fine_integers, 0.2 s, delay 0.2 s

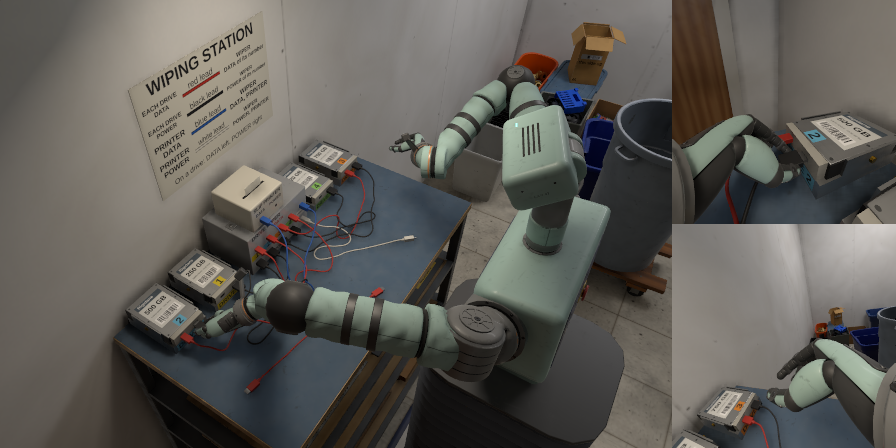R 481 -309 232, 86 -3 -51, -4 -100 0, 7, tips 13 25 104, 13 54 105, 5 36 62. L 635 331 46, 74 2 -67, -3 -100 -6, 7, tips 12 -26 104, 13 -54 105, 6 -37 53. Base. Camera -26 766 1132, 38 -59 -71, -84 -54 0
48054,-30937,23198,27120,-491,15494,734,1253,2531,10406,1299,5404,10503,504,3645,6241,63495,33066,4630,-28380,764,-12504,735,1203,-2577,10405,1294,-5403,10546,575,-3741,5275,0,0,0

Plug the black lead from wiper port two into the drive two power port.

48084,-30905,23203,27119,-494,15494,753,1240,2545,10404,1289,5402,10504,495,3647,6252,63907,32949,4523,-28316,291,-12864,0,1626,-4807,9493,1649,-3234,9665,574,-3748,5277,2,-11,0
